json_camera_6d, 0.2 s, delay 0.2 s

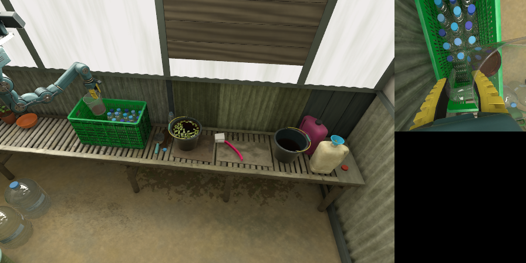R -759 -277 1768, 10 64 76, -2 77 -64, 45. Base. Camera 1520, 0 -69 -72
{"arm": {"position": [-0.759, -0.277, 1.768], "rotation": [0.995, -0.047, -0.089, -0.021, 0.768, -0.640], "gripper": 0.045}, "base": [0.000, 0.000, 0.000]}

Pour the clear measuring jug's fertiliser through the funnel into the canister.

{"arm": {"position": [-0.759, -0.278, 1.767], "rotation": [0.995, -0.048, -0.088, -0.020, 0.764, -0.644], "gripper": 0.034}, "base": [0.003, -0.091, 0.004]}
